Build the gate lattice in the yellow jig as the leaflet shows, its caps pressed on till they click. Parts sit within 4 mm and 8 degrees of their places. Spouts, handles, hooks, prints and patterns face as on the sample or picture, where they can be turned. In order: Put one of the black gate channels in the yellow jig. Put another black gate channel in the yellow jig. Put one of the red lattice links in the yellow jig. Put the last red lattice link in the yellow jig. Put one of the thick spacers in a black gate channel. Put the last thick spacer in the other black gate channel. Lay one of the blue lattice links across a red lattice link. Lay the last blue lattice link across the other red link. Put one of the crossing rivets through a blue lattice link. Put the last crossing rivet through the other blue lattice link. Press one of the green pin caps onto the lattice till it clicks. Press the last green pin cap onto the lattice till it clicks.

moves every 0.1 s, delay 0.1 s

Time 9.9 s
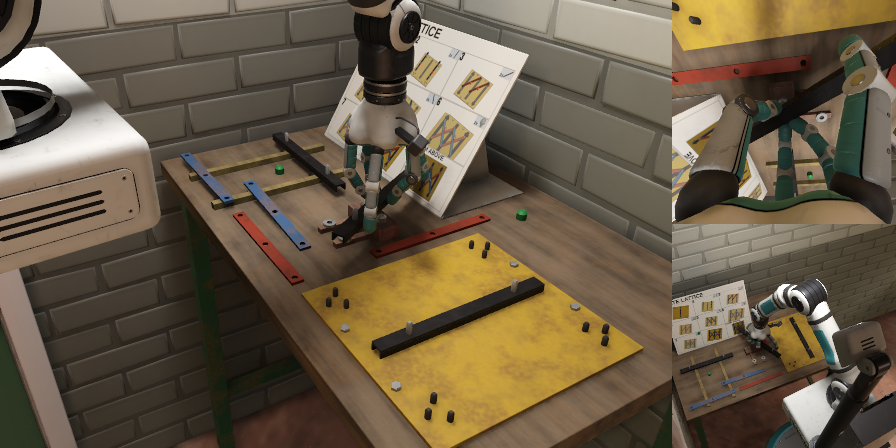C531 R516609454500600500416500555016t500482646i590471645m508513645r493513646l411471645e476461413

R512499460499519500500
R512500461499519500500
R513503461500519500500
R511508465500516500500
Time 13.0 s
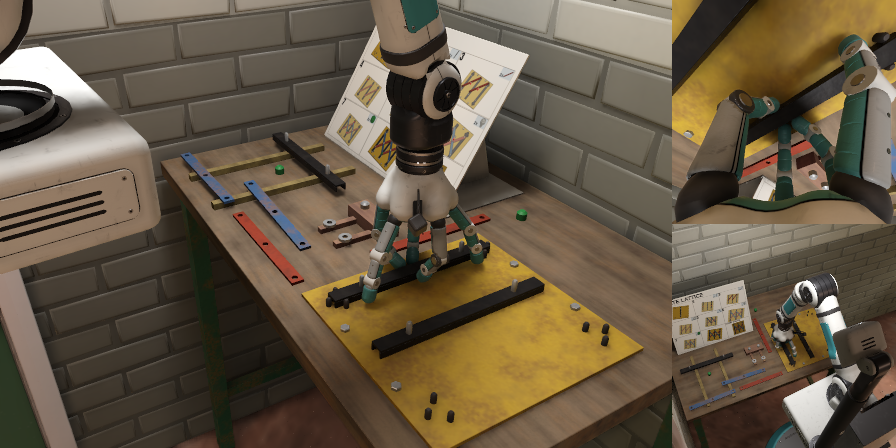C531 R525621427501600497451503587024t500477646i590471645m511515645r490515645l411471645e488466404

R498481501i513496492m503504501r496504501l487496492
R494475510500504500500i516495490l487496492
R490474520500509500500i512496491m502502501l489496491
R486480529501514500500i509497493l491497493
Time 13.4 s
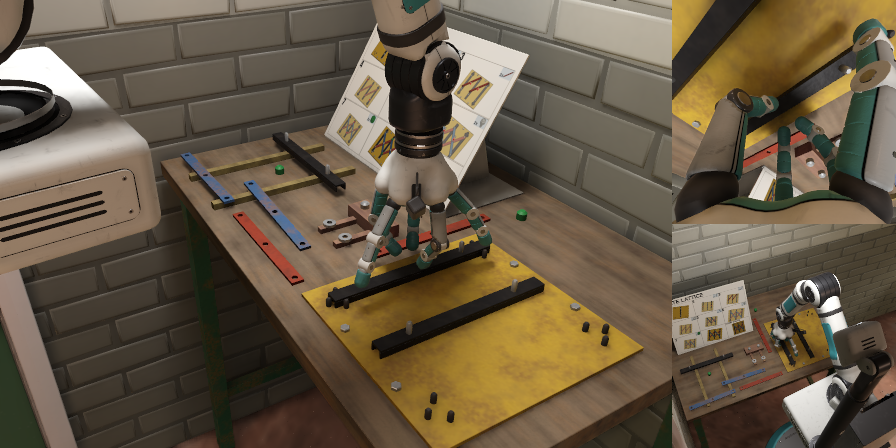C531 R524615429501600497453503588032t500475646i603466637m514519646r486519646l398467638e484462403

R484489533501517500500i504499496l493498494
R484495535500518500500
R484498535500519500500l497499498
R483499535501519500500
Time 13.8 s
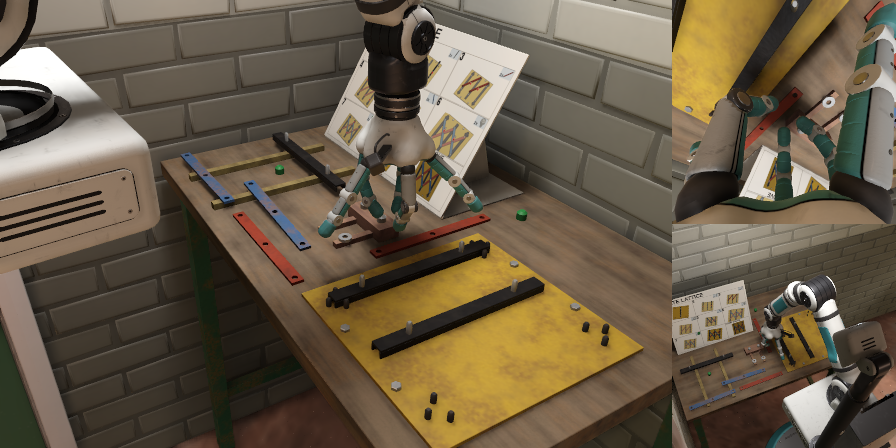C531 R518609443501600497475503597033t500475646i609464633m515520647r486520647l389464630e477459409

R483499535501519500500
R483499534501519500500
R483499534501519500500
R483499535501519500500
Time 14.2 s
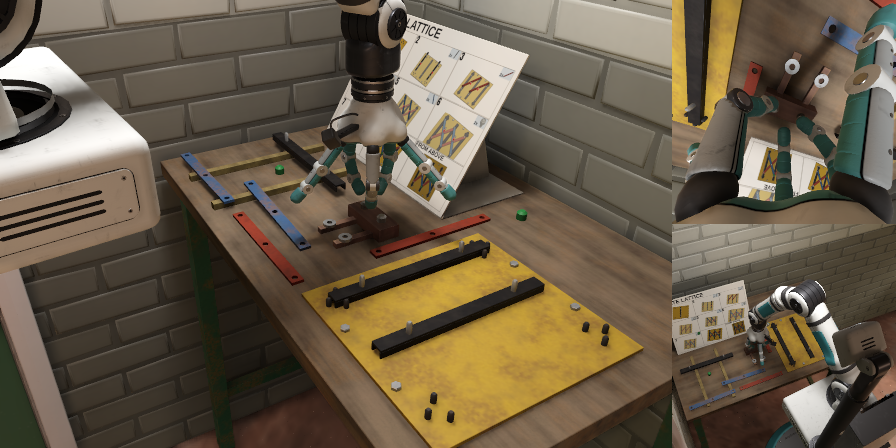C531 R510609458501600497504503600033t500475646i609465633m515520647r486520647l387463629e472462416

R483499535501519500500
R483499534501519500500
R484499535501519500500
R484499535501519500500
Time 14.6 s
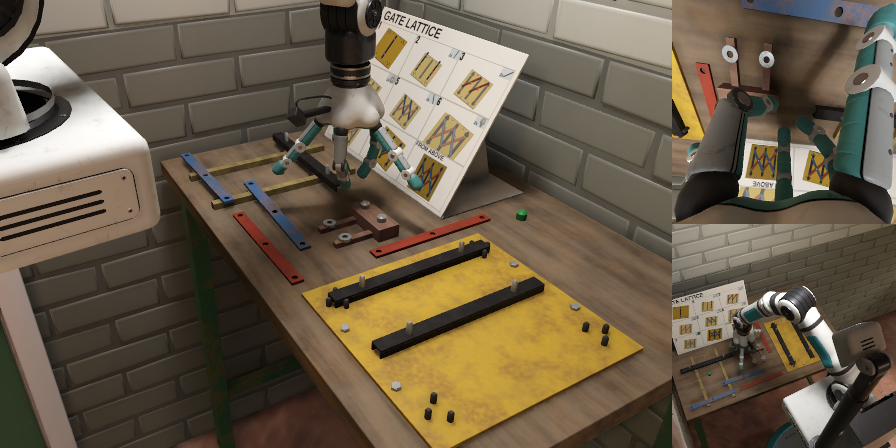C531 R503609474500600498532502595033t500475646i609465633m515520647r486520647l387463629e468465424

R483499534501518500500
R483499534501518500500
R483499535500519500500
R483499535500519500500
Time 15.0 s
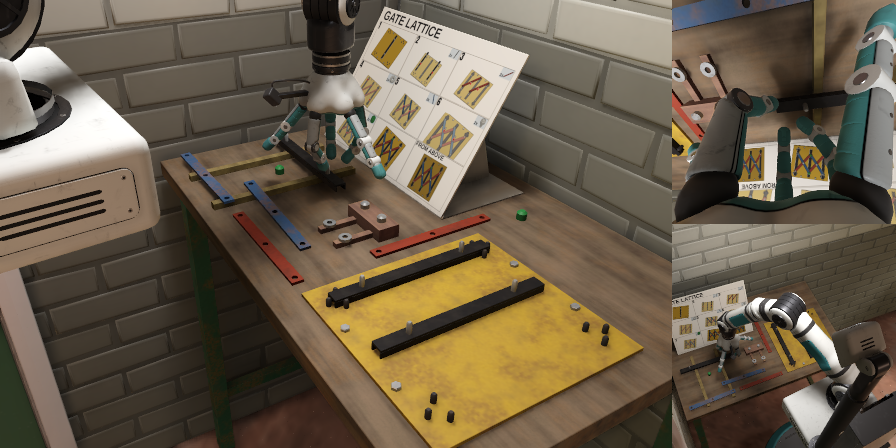C531 R496609490500600499557501582033t500475646i609465633m515520647r486520647l387463629e463470430

R484499535501519500500
R484501534501519500500
R484504532501518500500
R487510526501514500500
